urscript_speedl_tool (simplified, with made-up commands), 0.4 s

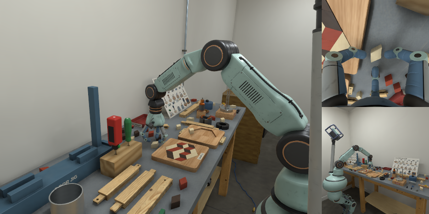R -17 453 925, 1 100 0, -75 1 66, 45, tips 0 -30 132, 27 15 133, -27 15 133. Base. Camera 487, 1 29 96, 100 -2 0

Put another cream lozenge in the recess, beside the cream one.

speedl(in_tool([0.001, 0.001, 0.007, 0.00, 0.00, 0.00]), a=5)
rq_move(174)
set_thumb([0.000, 0.000, 0.000])
set_index([0.000, 0.000, 0.000])
set_middle([0.000, 0.000, 0.000])
set_base([0.000, 0.000, 0.000])
